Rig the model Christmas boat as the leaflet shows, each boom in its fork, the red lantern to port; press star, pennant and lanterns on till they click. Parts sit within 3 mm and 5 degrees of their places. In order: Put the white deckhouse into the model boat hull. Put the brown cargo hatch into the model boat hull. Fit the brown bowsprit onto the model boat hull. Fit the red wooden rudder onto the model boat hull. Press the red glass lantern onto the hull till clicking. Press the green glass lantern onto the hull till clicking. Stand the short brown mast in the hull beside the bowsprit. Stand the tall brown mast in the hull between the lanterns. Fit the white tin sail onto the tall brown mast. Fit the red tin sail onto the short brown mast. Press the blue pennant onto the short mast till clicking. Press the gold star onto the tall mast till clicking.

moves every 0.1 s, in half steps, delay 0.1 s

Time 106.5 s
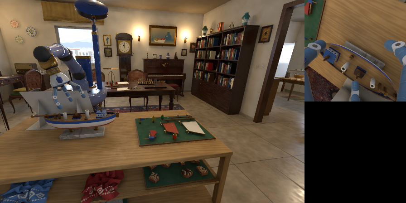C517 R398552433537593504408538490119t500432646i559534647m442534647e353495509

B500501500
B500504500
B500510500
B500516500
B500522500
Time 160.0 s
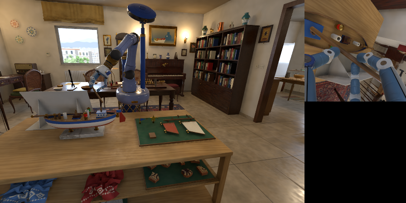C517 R406539470442572462422438501027t500459646i511505647m491505646e465463566

R401476462506512539500
R401492462510512541500
R403514463514510543500
R410536465519508542500
R425548471519506539500
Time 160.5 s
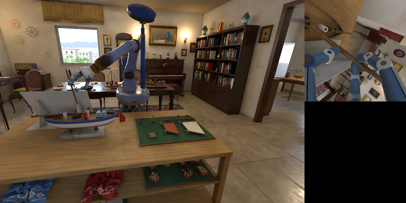C517 R382538461419553475445416500027t500459646i511505647m491505646e470476547

R441552478515504531500
R463548486511502520500
R481542492506500511500
R493526498
hold
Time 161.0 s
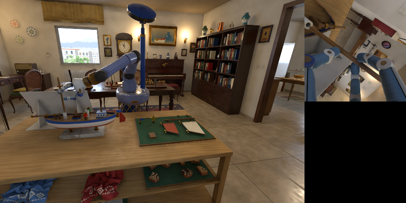C517 R370550457409538482463408492027t500459646i511505647m491505646e471497531

hold
hold
hold
R498502501498500501500
R498506504496500501500
R498510504496500501500
